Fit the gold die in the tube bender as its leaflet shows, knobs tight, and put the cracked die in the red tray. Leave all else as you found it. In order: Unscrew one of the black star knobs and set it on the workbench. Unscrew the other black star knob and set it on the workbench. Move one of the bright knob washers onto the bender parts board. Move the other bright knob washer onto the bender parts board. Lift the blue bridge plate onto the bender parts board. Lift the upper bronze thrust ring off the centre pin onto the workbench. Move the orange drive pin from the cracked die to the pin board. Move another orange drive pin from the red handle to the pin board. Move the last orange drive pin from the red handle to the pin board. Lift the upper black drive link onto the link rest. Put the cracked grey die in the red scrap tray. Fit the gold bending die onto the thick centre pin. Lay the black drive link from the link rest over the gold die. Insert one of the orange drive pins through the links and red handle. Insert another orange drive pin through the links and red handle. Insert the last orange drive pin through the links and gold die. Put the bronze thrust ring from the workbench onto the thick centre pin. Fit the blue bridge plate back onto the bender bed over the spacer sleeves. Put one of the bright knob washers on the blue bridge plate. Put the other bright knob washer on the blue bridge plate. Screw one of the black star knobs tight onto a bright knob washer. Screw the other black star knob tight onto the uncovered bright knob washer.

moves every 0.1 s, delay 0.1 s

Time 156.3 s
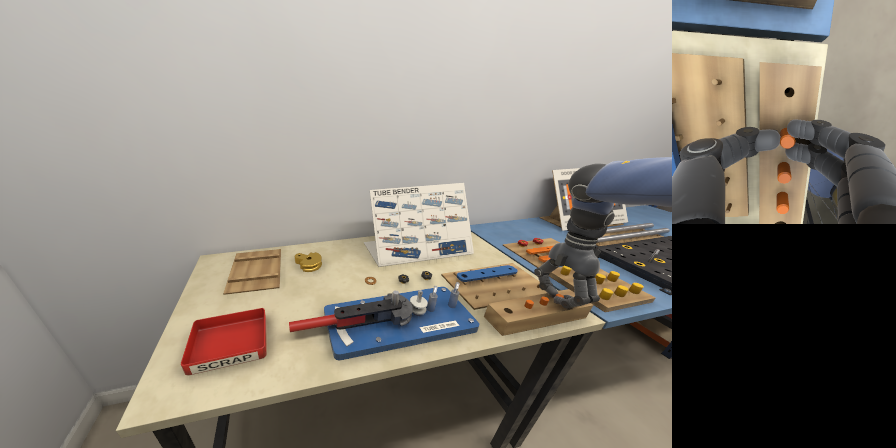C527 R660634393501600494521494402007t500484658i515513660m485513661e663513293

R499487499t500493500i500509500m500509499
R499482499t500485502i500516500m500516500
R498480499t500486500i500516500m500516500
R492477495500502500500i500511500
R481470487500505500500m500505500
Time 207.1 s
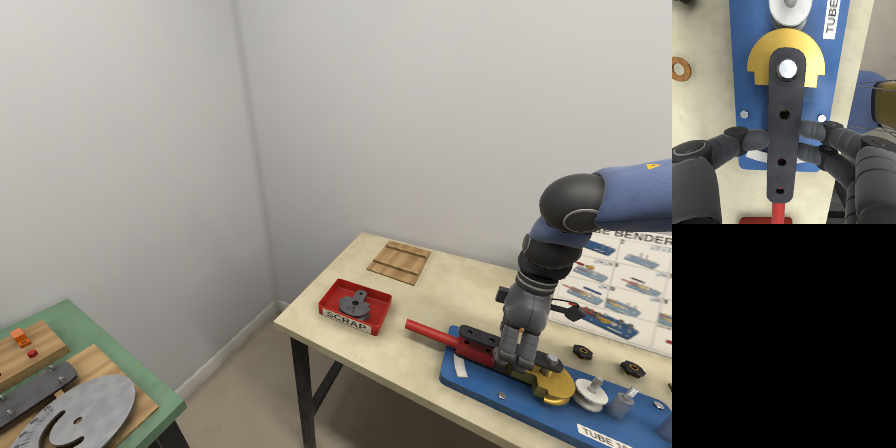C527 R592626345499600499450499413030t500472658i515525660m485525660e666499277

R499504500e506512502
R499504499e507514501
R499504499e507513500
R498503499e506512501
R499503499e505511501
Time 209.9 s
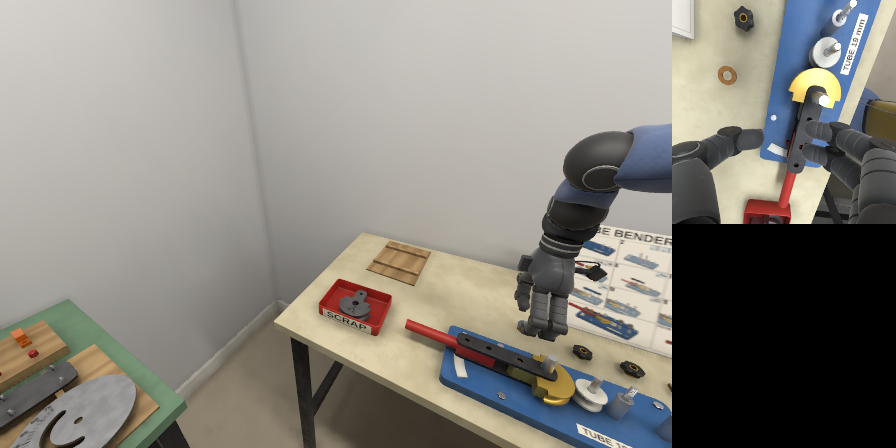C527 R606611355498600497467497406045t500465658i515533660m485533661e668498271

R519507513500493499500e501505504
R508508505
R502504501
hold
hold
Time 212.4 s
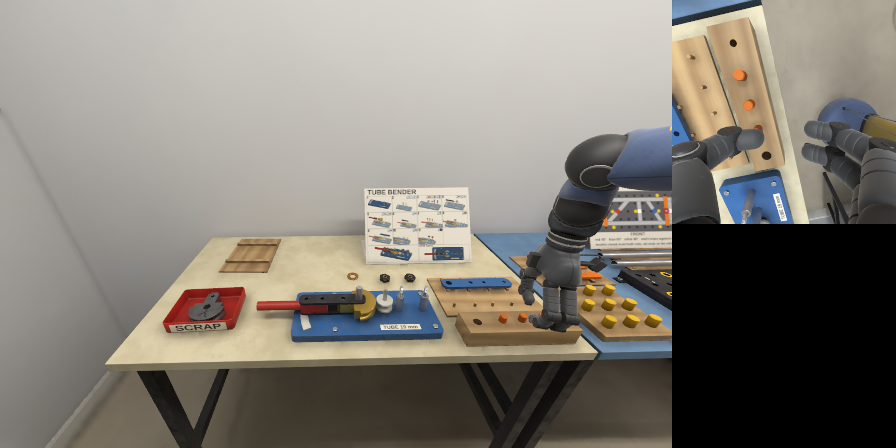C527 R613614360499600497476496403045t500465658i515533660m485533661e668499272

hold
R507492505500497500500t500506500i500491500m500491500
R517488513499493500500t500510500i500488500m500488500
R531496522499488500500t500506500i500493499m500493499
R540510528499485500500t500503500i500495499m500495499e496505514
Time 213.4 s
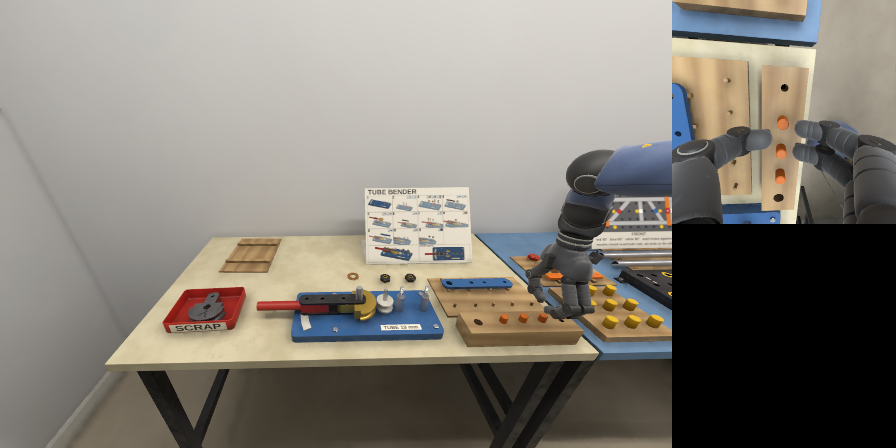C527 R635624374499600493502493400024t500475659i515521660m485521660e666503280

Rt500501500i500499500m500499500
Rt500505499i500496499m500496499
Rt500500501i500502501m500502501
Rt500500501i500502501
hold
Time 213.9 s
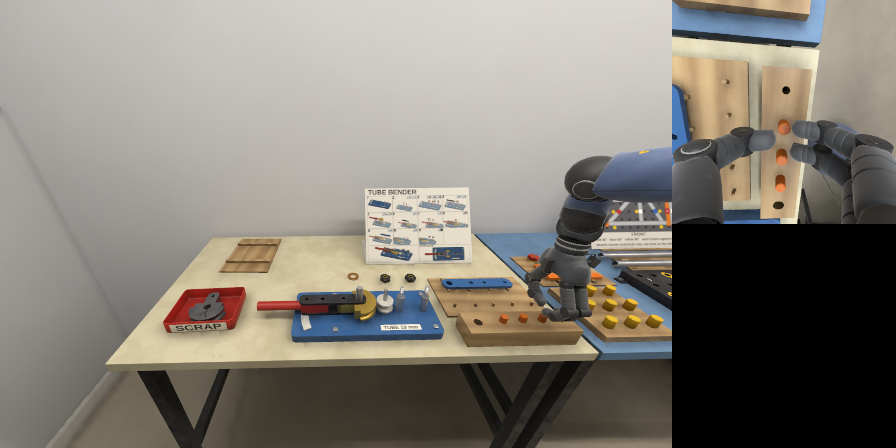C527 R635626374500600494502494400018t500479658i515519660m485519660e667504281

R498499499m500501500
hold
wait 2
R500498499
R500498498
hold
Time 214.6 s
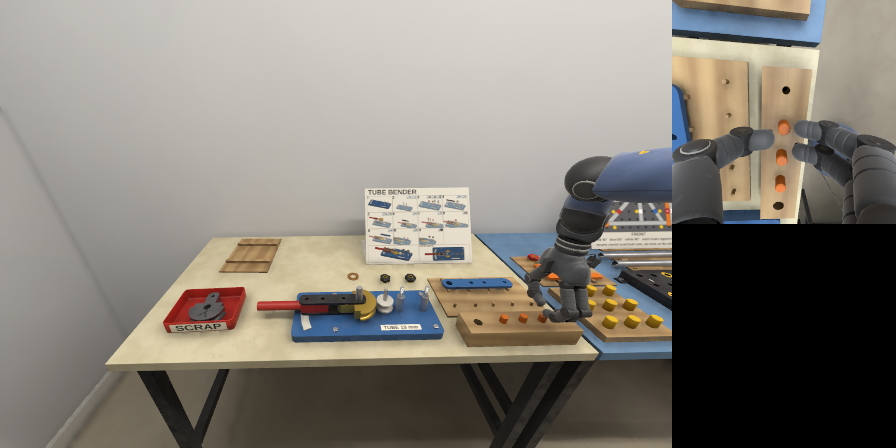C527 R635626374500600494502494400021t500478659i515521660m485521660e667504281

hold
hold
R500504500
R501509500
R501512499
R499510499e501505503
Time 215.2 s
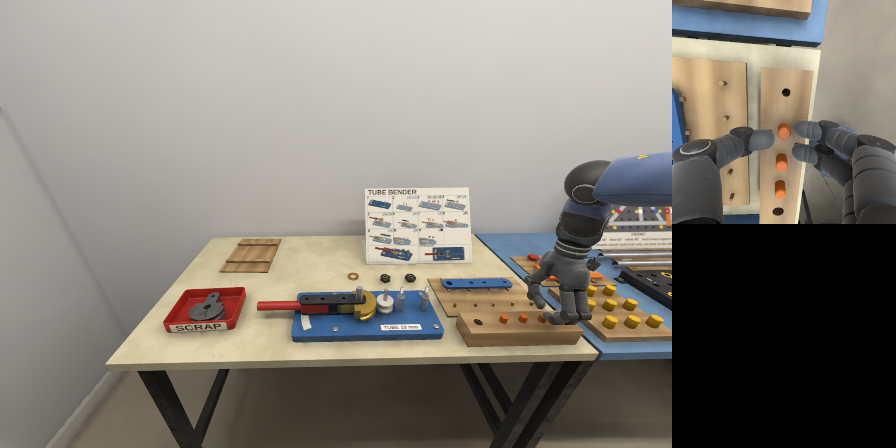C527 R636629374500600494502494400021t500478659i515521660m485521660e667506281

R498508499
R498507499
hold
hold
hold
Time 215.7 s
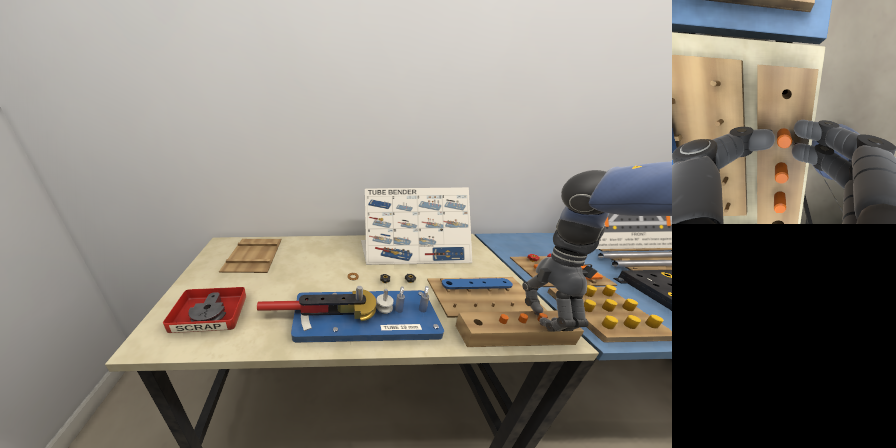C527 R636633374500600494502494400021t500478659i515521660m485521660e667507282

R499499500
hold
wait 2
Rt500505500i500495500m500495500
R498499500
R498499501t500505500i500495500m500495500
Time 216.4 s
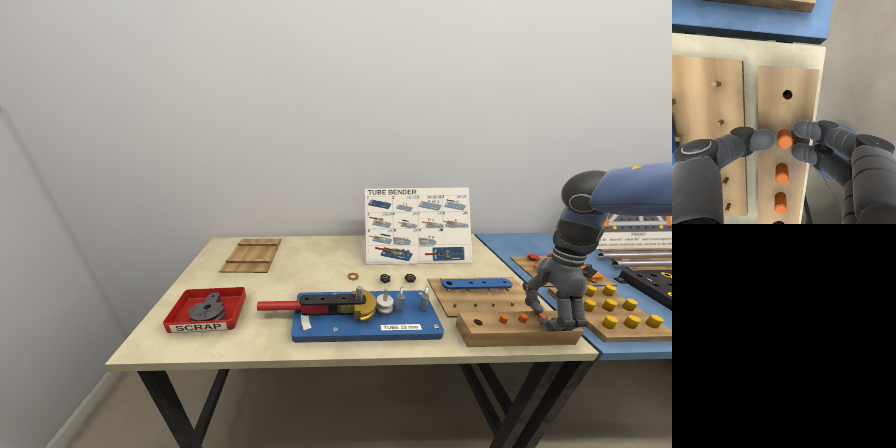C527 R636633374500600494502494400016t500480659i515519660m485519660e667508282

Rt500504500i500495500m500495500
Ri500495500m500495500
Rt500498500i500495500m500501500
Ri500495500m500501500
Ri500495500
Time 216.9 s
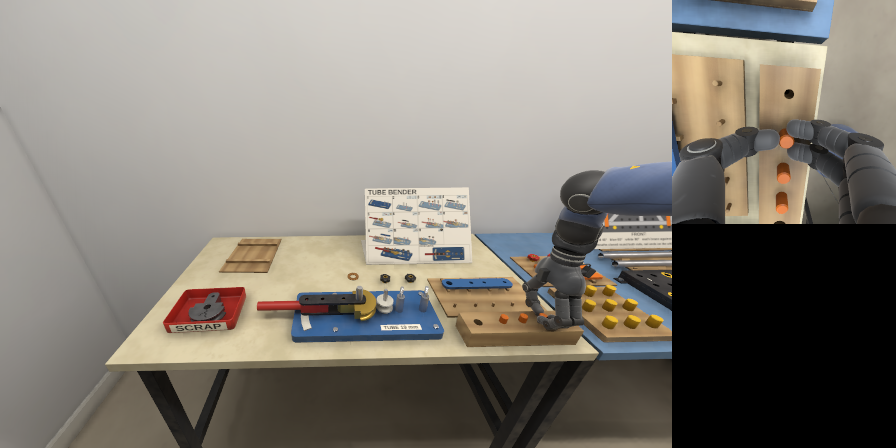C527 R635633375500600494502494400008t500483659i515512660m485516661e667508283

Rt500502499i500499499m500498499
R499496499t500505498i500499498m500496498
R499484499t500504499i500500499m500496499
R499471499
R498462500i500499500m500496499
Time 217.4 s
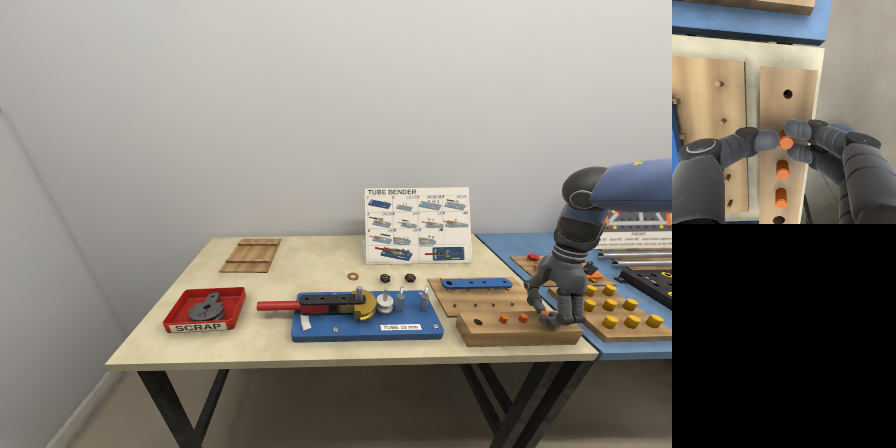C527 R636630374500600494502494400006t500484658i515510659m485515660e667507282

R496460500t500503498i500498499m500496498e493482495
R484464501t500504498
R469469502m500495498
R451475504m500495497
R438480506t500505498i500498499m500494497e479487521
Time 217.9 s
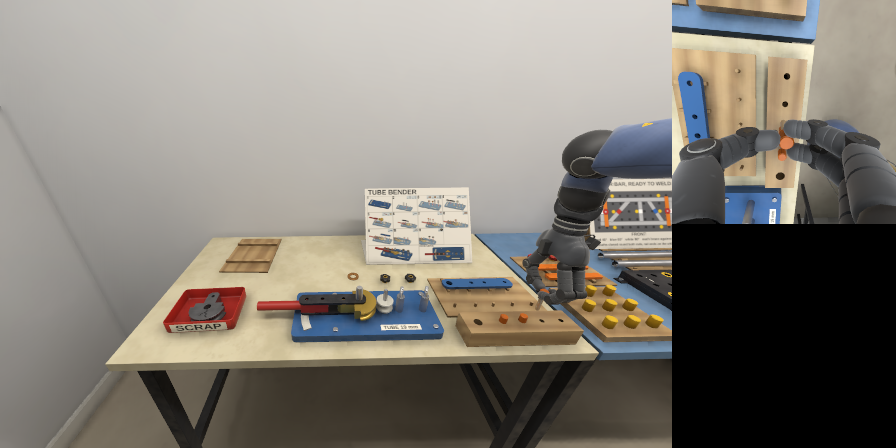C527 R627612375500600494502494400005t500484658i515509659m485515661e663498280

R431484506e475487526
R430486506e474490527
R430489505e474493528
R430491506e472494529
R430492506e470495531
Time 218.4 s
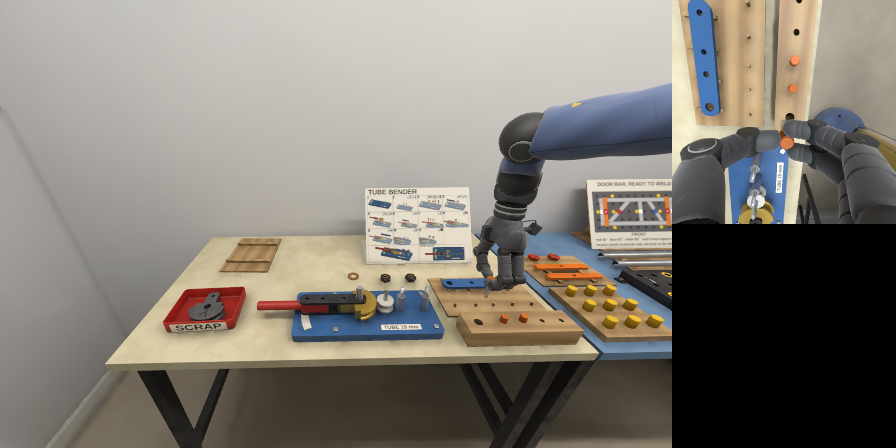C527 R592605378501600494502494400004t500485658i515508659m485515661e650490293

R430493506e468496531
R430494506e466497531
R429495506e463498531
R429496506e461500531
R429497506e459501531
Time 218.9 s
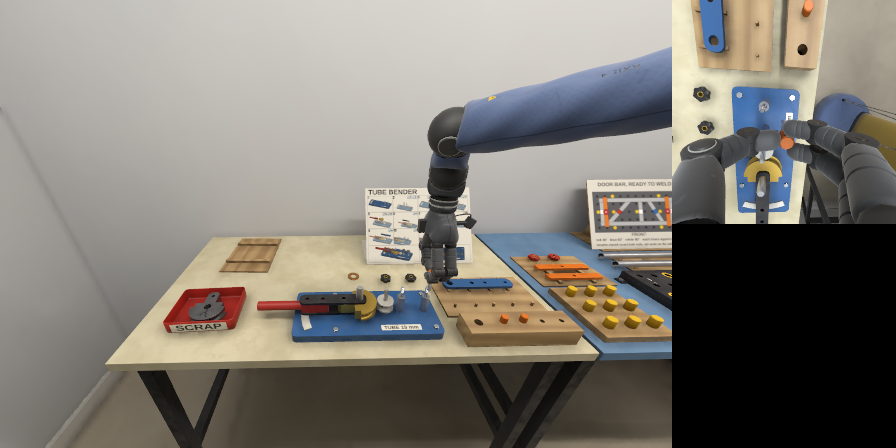C527 R556603382501600493502493400004t500485658i515508659m485515661e631486309

R430498505e458502530
R430499505e456503529
R430500506e453505528
R430502506e451506527
R429504506i500499500m500493496e449508526
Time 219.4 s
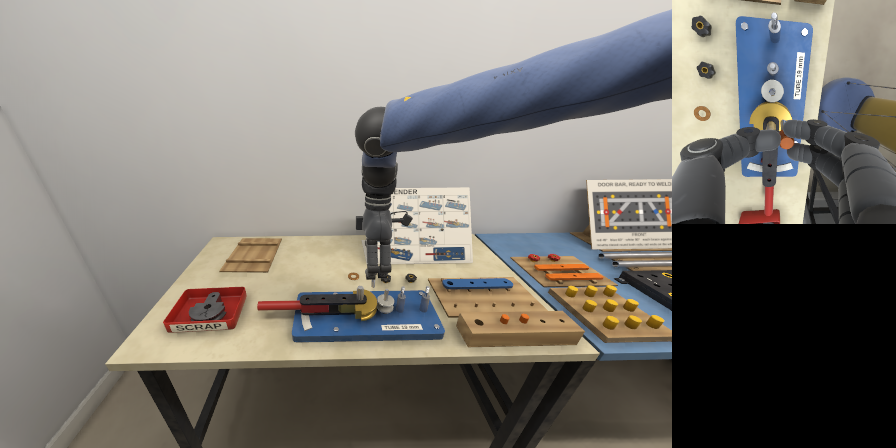C527 R519602385501600493502493400004t500485658i515508659m485515661e606486324

R430506506e448510525
R431510505e447513523
R436514505
R449520503
R466522502
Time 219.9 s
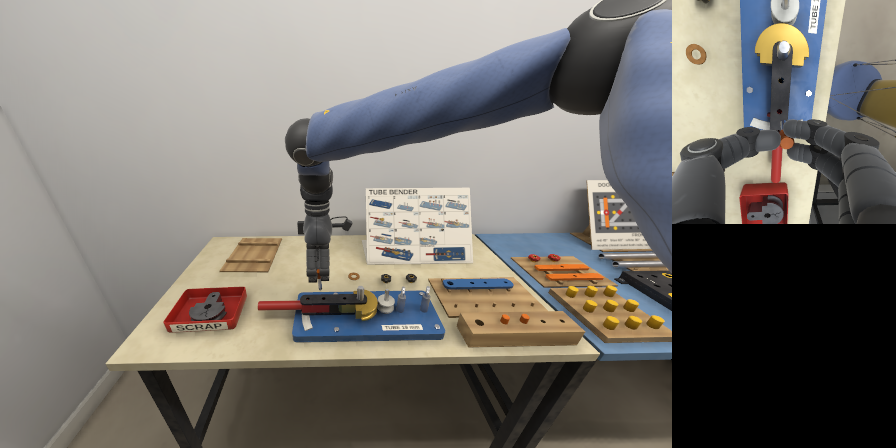C527 R485608388501600493502493400004t500485658i515508659m485515660e577491337

R484517501
R496508500
R500501499
Rt500503499i500501501m500494497
R499499499501500500500
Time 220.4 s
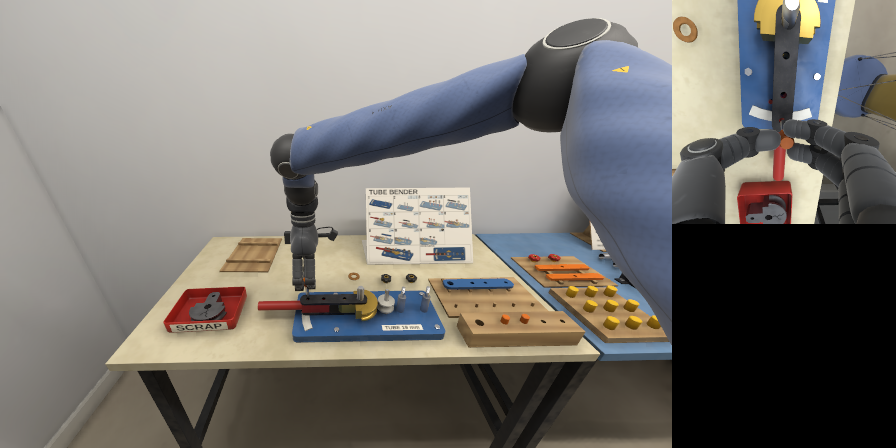C527 R478615388500600493502493400004t500485658i515508659m485515660e570497341

hold
hold
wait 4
R500499500
hold
hold
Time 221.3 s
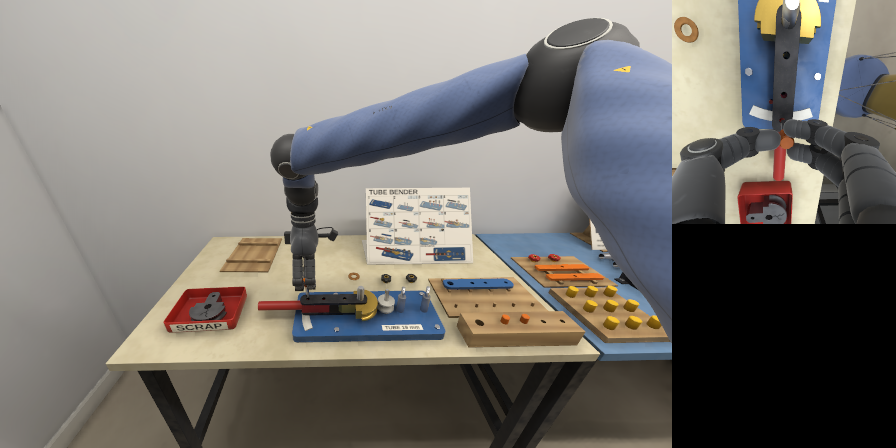C527 R479615388500600494502494400004t500485659i515509660m485515661e570497341

hold
R499500499
R499501500
R499503501
R499504500
R499505499
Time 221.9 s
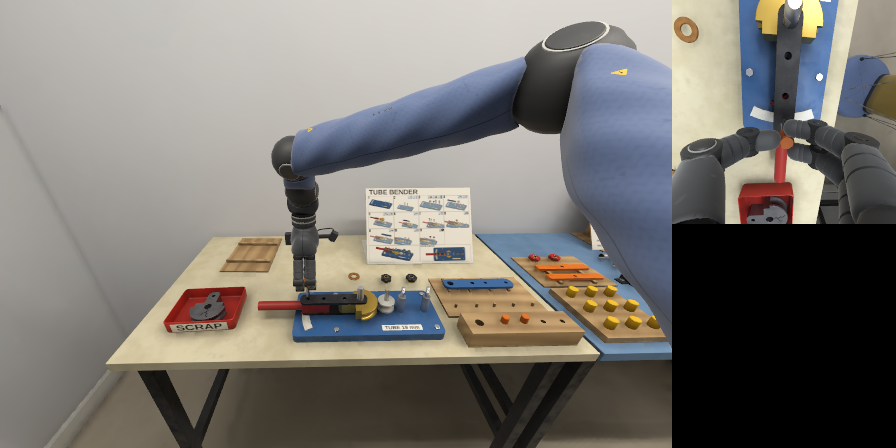C527 R479616389500600494502494400004t500485659i515509660m485515661e570497341

R499505499
R499504499
R499504499m500493496
R499505499t500504498i500499500
R500505499t500504497
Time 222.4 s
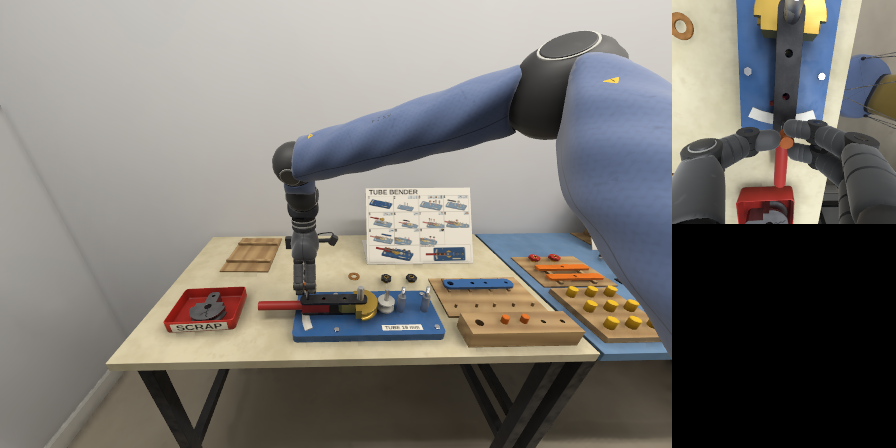C527 R479619389500600494502494400005t500485659i515509660m485515661e570499342

R500505499
R499504499
R499505500
R499505500
R500505499
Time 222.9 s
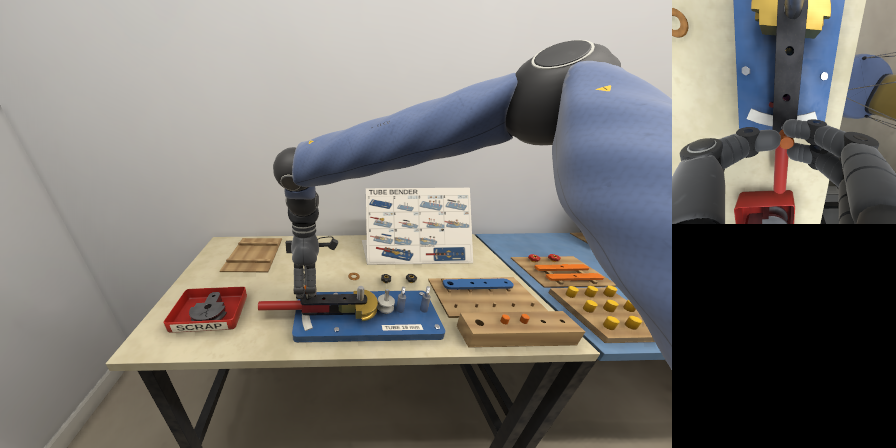C527 R479622389500600494502494400004t500485658i515508660m485515660e570501343

R500505499
R499505499
R499505499
R499505499
R499504500
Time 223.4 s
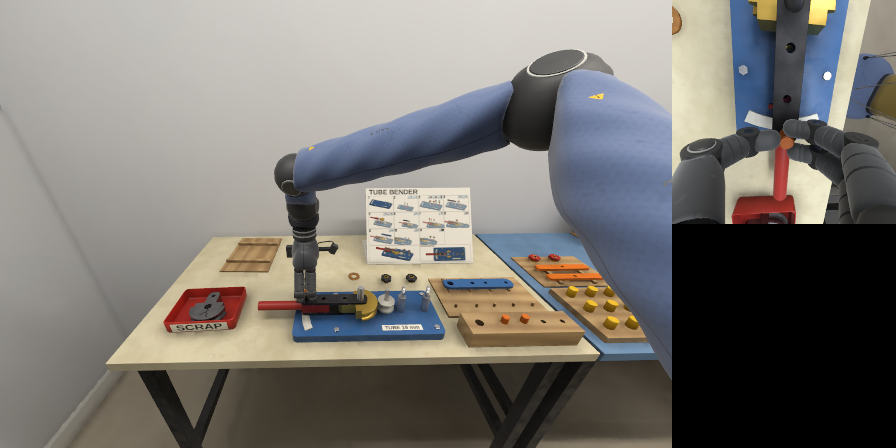C527 R479626389500600494502494400004t500485658i515508660m485515660e570503344

R499504500
R500505499
R500505499e499502501
R499503500
hold
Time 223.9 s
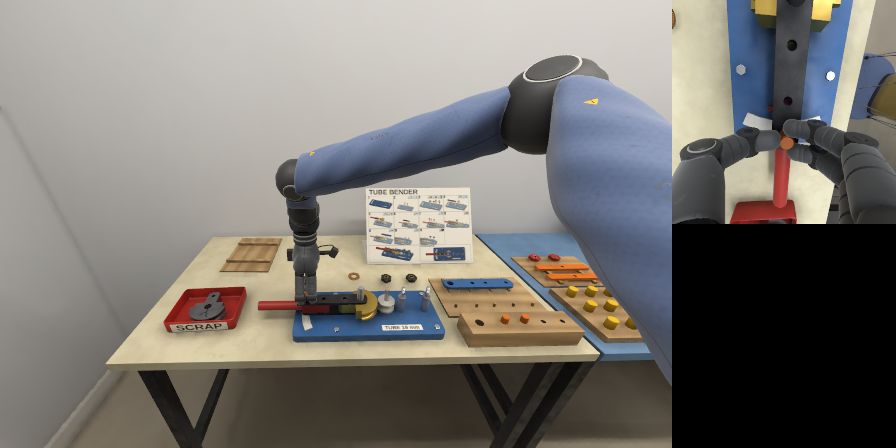C527 R479628389500600494502494400004t500485658i515508660m485515660e570505345

R499501499
hold
Rt500503499
R499500499t500502500m500497499
R499499499t500499500m500501500
R499498499t500498500i500502500m500502500
R499498499t500497500i500504500m500503500
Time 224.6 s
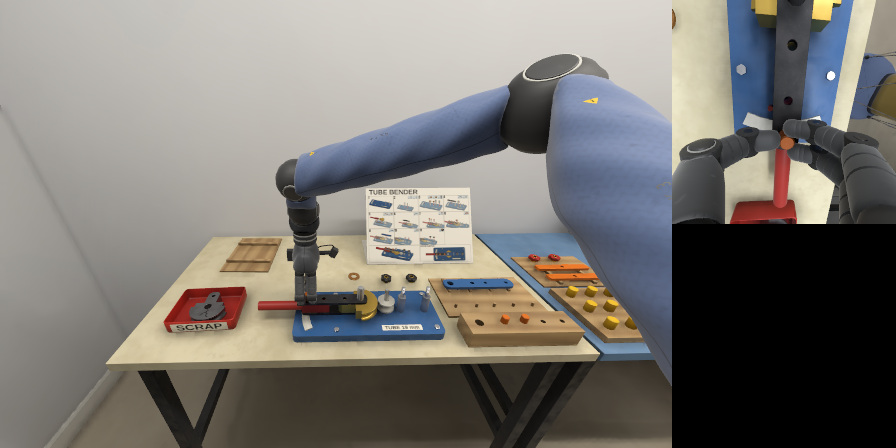C527 R479628389500600494502494400005t500484658i515508660m485515660e570504345

R499493499t500496500i500505500m500504500
R499486499t500494500i500513500m500506500
R499482499t500496500i500511500
R499481499t500498501i500507500m500502500
R510482498
